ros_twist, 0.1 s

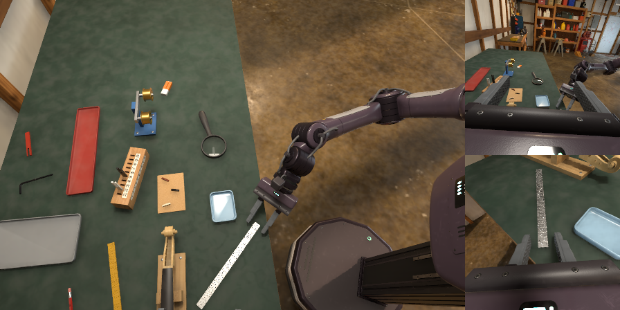R 483 81 17, 26 78 -57, 95 -31 0, 40. L 535 321 277, 31 -95 -7, -95 -31 1, 110. Base. Camera 503 279 774, 14 -44 -89, -95 -32 2

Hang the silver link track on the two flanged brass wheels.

right_twist: {linear: {x: 0.003, y: 0.007, z: -0.005}, angular: {x: -0.01, y: 0.10, z: 0.00}}
right_gripper: {position: 0.040}
left_twist: {linear: {x: 0.000, y: 0.000, z: 0.000}, angular: {x: 0.00, y: 0.00, z: 0.00}}
left_gripper: {position: 0.110}
cmd_vel: {linear: {x: 0.000, y: 0.000}, angular: {z: 0.00}}
